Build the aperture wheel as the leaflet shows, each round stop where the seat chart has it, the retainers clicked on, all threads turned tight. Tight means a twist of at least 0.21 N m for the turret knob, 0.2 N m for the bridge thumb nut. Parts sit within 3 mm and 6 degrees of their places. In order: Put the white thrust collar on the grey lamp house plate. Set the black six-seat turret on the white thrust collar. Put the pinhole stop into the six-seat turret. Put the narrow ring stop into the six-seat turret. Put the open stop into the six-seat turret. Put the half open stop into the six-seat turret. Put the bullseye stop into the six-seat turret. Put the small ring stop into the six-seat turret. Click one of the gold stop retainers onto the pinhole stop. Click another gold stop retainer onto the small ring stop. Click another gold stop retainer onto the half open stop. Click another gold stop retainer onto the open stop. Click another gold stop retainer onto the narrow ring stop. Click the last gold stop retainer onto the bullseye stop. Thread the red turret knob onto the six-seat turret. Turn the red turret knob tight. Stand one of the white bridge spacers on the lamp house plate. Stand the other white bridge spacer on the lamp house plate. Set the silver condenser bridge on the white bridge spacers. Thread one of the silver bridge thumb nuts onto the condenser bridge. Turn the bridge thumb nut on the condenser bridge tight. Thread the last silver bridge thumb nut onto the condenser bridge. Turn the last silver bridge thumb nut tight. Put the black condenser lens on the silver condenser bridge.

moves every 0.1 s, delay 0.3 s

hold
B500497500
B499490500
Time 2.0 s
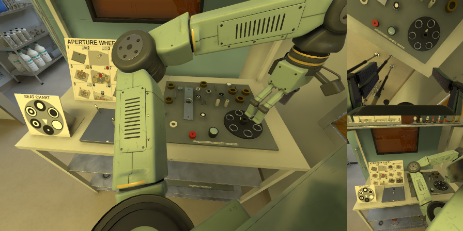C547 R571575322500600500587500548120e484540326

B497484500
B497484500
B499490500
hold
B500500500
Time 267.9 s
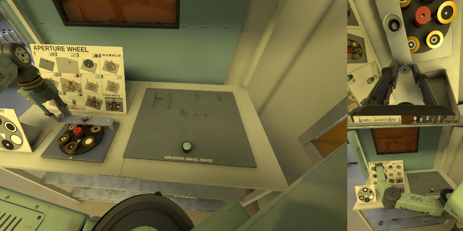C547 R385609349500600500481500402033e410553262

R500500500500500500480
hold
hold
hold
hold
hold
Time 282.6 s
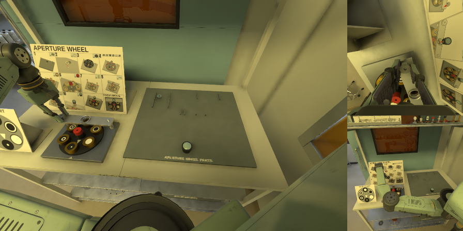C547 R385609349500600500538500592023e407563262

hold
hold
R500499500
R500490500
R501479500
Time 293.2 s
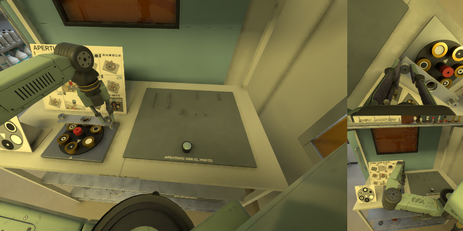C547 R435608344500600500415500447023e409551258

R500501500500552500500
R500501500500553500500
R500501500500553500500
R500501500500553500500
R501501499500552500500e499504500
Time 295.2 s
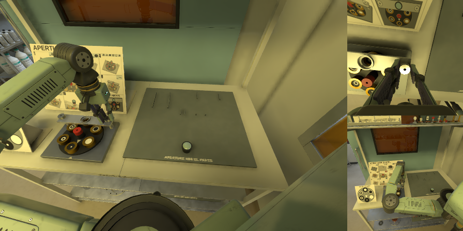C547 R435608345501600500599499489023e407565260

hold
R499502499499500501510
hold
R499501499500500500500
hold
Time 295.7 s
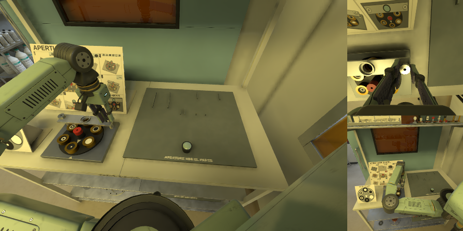C547 R435608345501600501599500485023e407565260

R500499500500496500500
R500500500500477500500
R500500500500456500500
R500500500500447500500
R500499500500444500500e503483497
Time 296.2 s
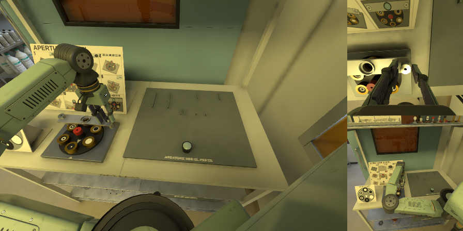C547 R435608344500600500600500491033e407564260

R500500500500444500500
R500500500500445500500
R500500500500446499500
R500499500500445500500
R500500500500445500500
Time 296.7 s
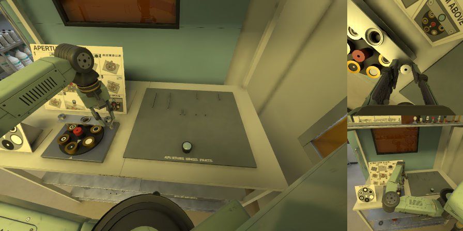C547 R435609344500600500561500579033e408557259

R500500500500444500500
R500499500500444500500e502494498
R500499500501445500500e500499498
R500500500501445500500e501497498
R500500500500445500500e500501500
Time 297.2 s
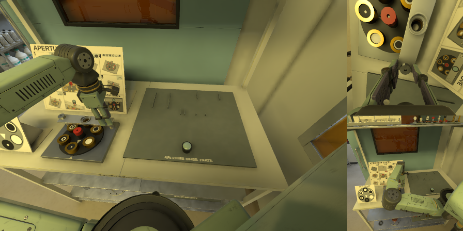C547 R435609344500600500464500593033e410550258

R500500500500444500500
R500500500500445500500e499503501
R500500499500445500500
R500501500500445499500e501497500
R500500500500445500500e499503500
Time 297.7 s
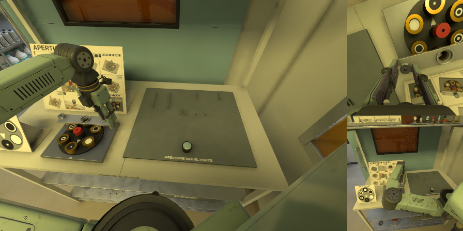C547 R434608344499600500401499516033e410549257

R500499500500444500500
R500500500500444500500e499503501
R500499500500444500500e499502500
R500500500500445499500e499503501
R499500500500445500500e499502500
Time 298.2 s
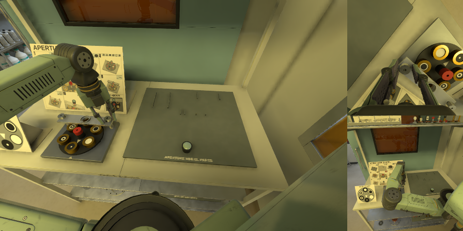C547 R434608344500600500436500423033e410549257

R500500500500445500500
R500500500500445500500e500501501
R500500500500445500500
R500501500500448499500e503493500
R500500500500468500500
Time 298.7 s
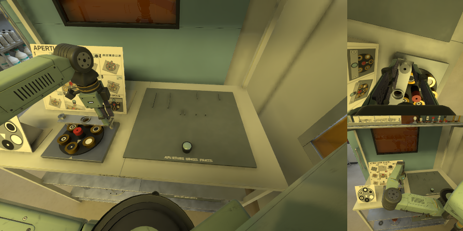C547 R434608344500600500533500406033e410549257

R500499500500489500500
R500500500
R500500500500500500480
hold
hold
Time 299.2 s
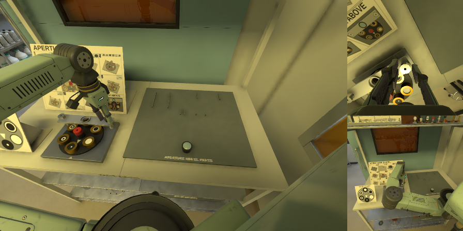C547 R435608344500600500581500441033e411547257

hold
hold
hold
hold
hold
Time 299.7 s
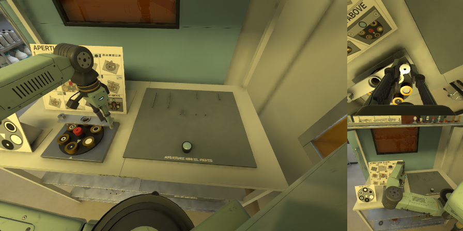C547 R435608344500600500581500441023e411547257

R500500500500504500500
R500500500500523500500
R500500500500544500500
R500500500500555500500e494519503
R500500500500555500500
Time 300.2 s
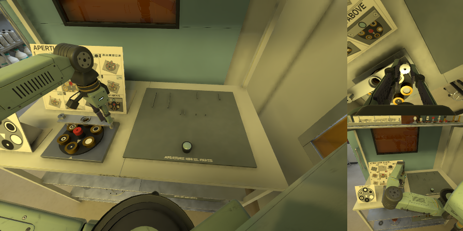C547 R435608344500600500577500436023e411548257

R500500500500554500500
R500500500500556500500
R500500499500555500500
R500500499500556500500
R500500499500557500500e497516504
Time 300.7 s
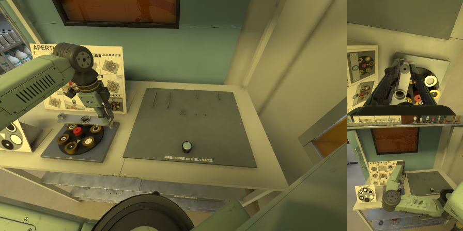C547 R434608345500600500488500401023e408557258

R501500499500556500500
R500500499500556500500e500498499
R500500499500556500500
R500500498500556500500
R500500498500555500500e501496498
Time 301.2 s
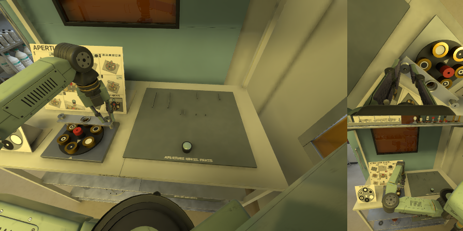C547 R435608345500600500408500461023e407562260

R500500498500555500500
R500500498500557500500
R499500498500557500500e500498499
R499500498500555501500e501492497
R499500499500556501500
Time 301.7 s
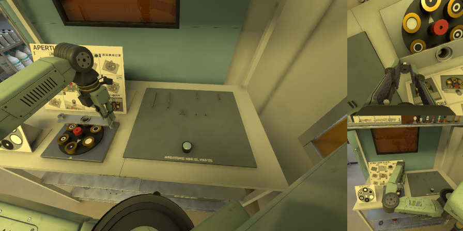C547 R435608345500600501420500560023e407563260

R499500499500555501500
R499500499500556501500e501495500
R499501499500557501500e501492498
R499501499500555501500
R499501499500556500500e500500499
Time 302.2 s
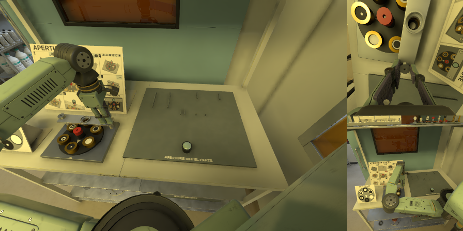C547 R435608345501600500512500599023e407562260

R499501499500556500500e501495498
R499501500500556501500
R499501500500555500500
R499501500500552500500
R499501500500533500500
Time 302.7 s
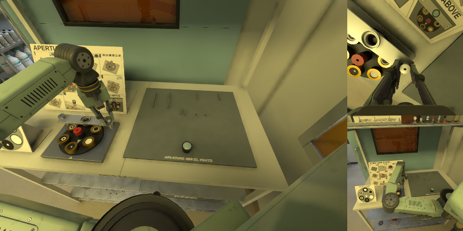C547 R435608344500600500592500539023e407562260

R499501500500512500500
hold
hold
R499500500500499500510
hold
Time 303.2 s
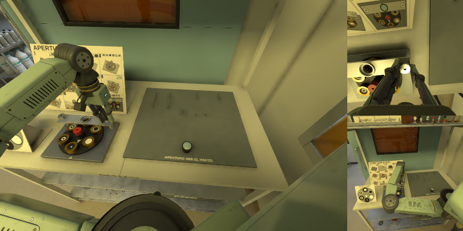C547 R435608344500600500598500480023e406565261

hold
hold
R501500500500497500500
R501500500500479500500
R500500500500459500500
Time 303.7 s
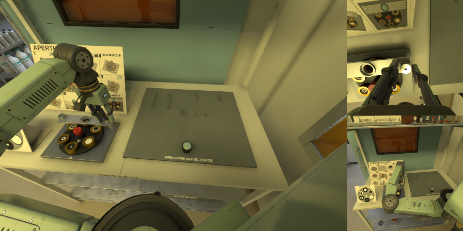C547 R434608344500600500598500481033e406565260

R500500500500449500500
R500500500500448500500
R500500500500448500500
R500500500500448500500
R500500500500448500500
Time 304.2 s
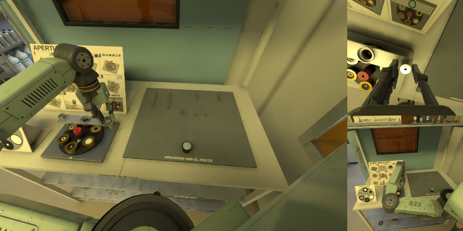C547 R435608344500600500592500540033e407561259

R500500500500448500500
R500500500500448500500
R500500500500448500500
R500500500500448500500
R500500500500448500500
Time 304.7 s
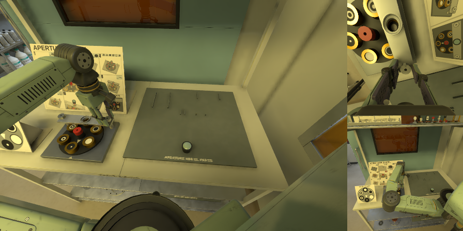C547 R435608344500600500518500598033e409554258

R500500500500448500500e501497499
R500499500500448500500
R500500500501448500500e498505500
R500500500500448500500
R500500500500448500500e500499500
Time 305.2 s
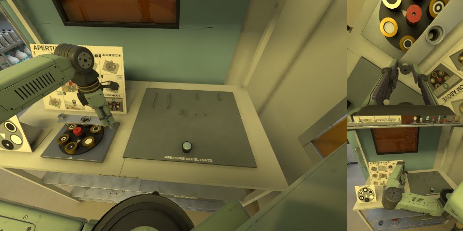C547 R435608344500600500429500571033e410549258

R500500500500448500500e499504500
R500500500500449500500
R499500500500449500500e500500500
R500499500500447500500e499502500
R500500500500447500500
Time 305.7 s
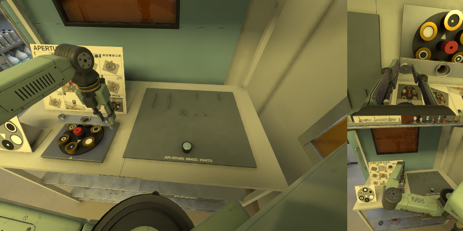C547 R435608344500600500402500481033e410549257

R500500500500449500500e499502500
R500500500500448500500e498505500
R500501500500448500500e501498500
R500500500500448500500e500501500
R500499500500449500500
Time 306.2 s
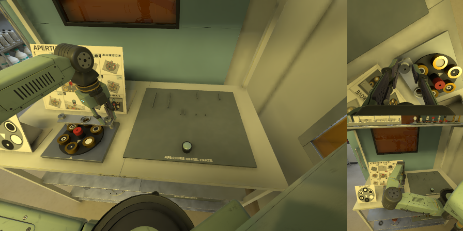C547 R435608345500600500461500408033e410551257

R500500500500448499500
R500500500500447500500e505486498
R500500500500451500500
R500500500500469500500
hold
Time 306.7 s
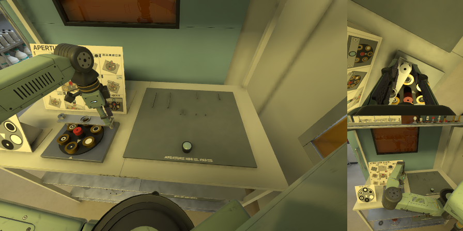C547 R435608344500600500554500416033e411546257

hold
R500501500500500500480
hold
hold
hold
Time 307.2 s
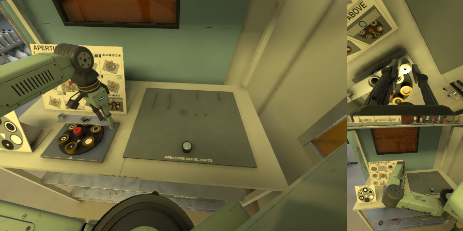C547 R435608344500600500581500442033e412544257

hold
hold
hold
hold
R500500501500504500500
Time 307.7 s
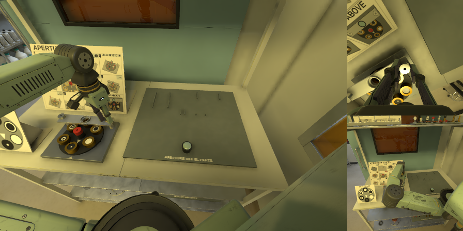C547 R435608344500600500581500442024e412544257

R500500501500523500500
R499500500500544500500
R499500500500554500500
R500500500500556500500
R500500500500555500500
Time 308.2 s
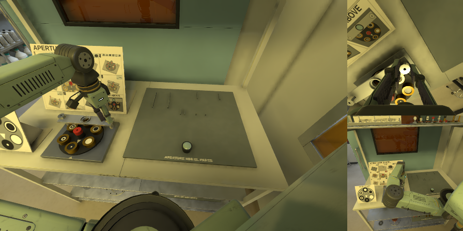C547 R435608344500600500566500425023e411547257

R500500500500556500500e494520503
R500500500500555500500
R500500500500555500500
R500500500500557500500
R501500499500555500500
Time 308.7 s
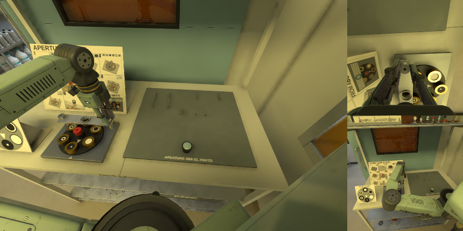C547 R435608344500600500468500405023e408556258

R501500499500555500500
R500500499500557500500
R500500499499556500500e500499500
R500500499499556500500
R500500499499556500500
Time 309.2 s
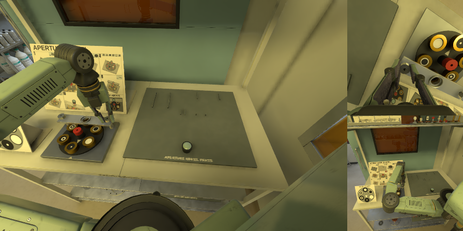C547 R435609345500600501402500480023e407563259

R500500498500555500500e501495498
R500500498500557500500
R500500498500556500500
R500500498499556501500e499503500
R500500498500556501500e501493498
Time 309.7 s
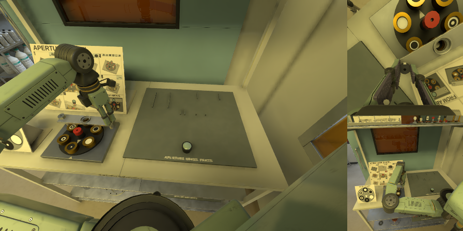C547 R435609345500600501434500575023e407562259

R499500499500555501500
R499500499500557500500
R499500499500555500500e501494499
R499500499500554501500
R499500499500556501500
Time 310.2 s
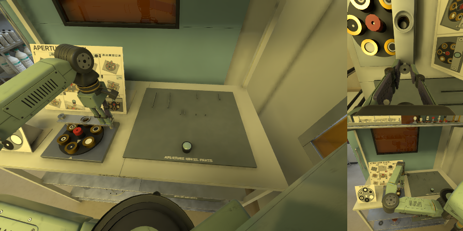C547 R435609345500600501533499594023e407564260

R499500499500555501500
R499500499500556501500
R499500499500552501500
R499500500500533501500
R499500500
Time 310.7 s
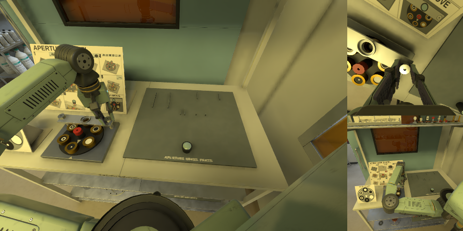C547 R435609344500600500598499520023e406566260

hold
R499500500500500500500
hold
hold
R499500500500499501510
hold
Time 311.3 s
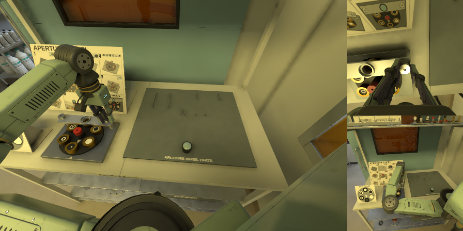C547 R435609344501600500598499480023e406568261

R499500500500500500500
hold
R500500500500496500500
R500500500500476500500
R500500500500456500500
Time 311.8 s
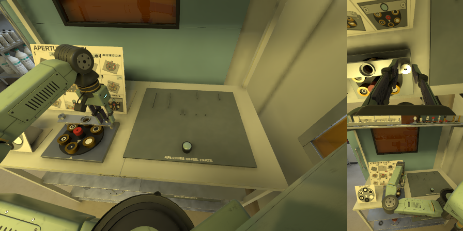C547 R434609344500600500598500481033e406568261

R500500500500446500500
R501500500500445500500e502485496
R500500500500444500500
R500499500500445499500
R500500500500444499500
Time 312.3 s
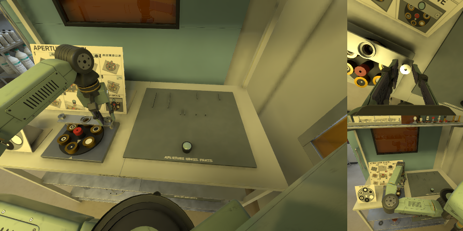C547 R435609345500600500584500554033e407563260

R500500500500445500500
R500500500500445500500
R500499500500444500500
R500499500500444500500
R500500500500445500500
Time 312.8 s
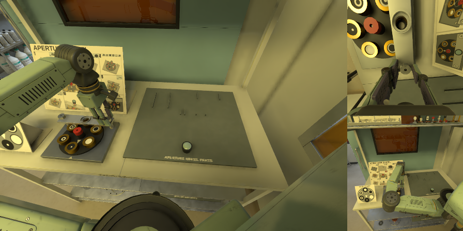C547 R435609345500600500497500600033e408555258

R500500500500445500500e501496498
R500500500500443500500
R500500500500444500500e501496499
R499499499500445500500e499503499
R500500500500445500500
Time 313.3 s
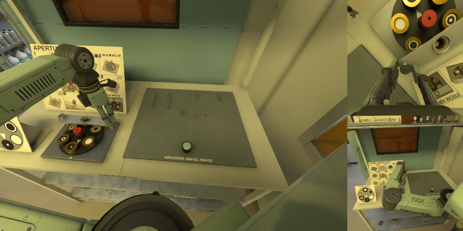C547 R435609345500600500412500547033e410549258

R500500500500444500500e499503500
R500499500500443500500e499502500
R500500500500444500500e500498499
R500500500500444500500e500500500
R500500500500444500500e500499499
